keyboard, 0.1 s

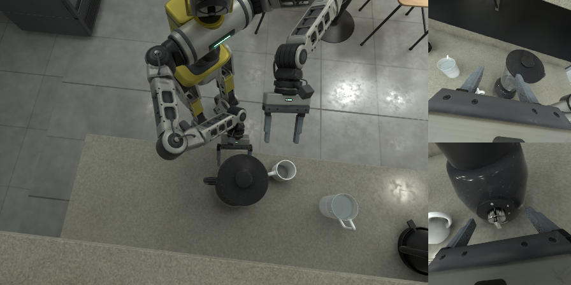R 84 986 161, -2 62 -79, -100 0 2, 110. L 185 630 172, -2 53 -85, -100 0 3, 68. Camera 1056, 0 97 25, 100 0 0

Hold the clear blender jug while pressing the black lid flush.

R> a1 s8
